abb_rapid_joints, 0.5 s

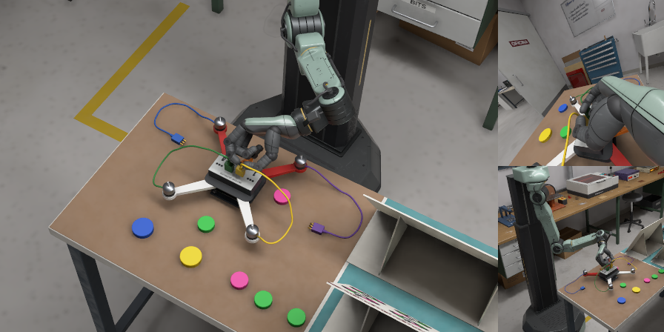R joints -45 6 104 -68 -92 138, 589 175 108, 87 2 -49, 4 -100 4, 0, tips 23 43 129, 24 70 131, 8 52 90, -13 48 80. Torso joints 663. Camera 1480 810 1650, -48 -33 -81, -57 82 0
MoveAbsJ [-44.8,6.3,104.0,-67.8,-92.0,138.1], vmax, fine, tool0;
g_MoveTo 0.0;
Set_thumb [22.6,43.4,128.9];
Set_index [24.1,70.4,131.0];
Set_middle [7.9,52.4,89.7];
Set_ring [-13.3,48.4,79.7];
Set_torso [663.5];

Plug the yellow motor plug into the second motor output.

MoveAbsJ [-44.5,5.9,102.8,-67.8,-90.4,140.0], vmax, fine, tool0;
Set_thumb [22.6,43.5,128.9];
Set_index [24.1,69.8,130.8];
Set_middle [7.6,52.3,89.7];
Set_ring [-13.3,48.4,79.8];
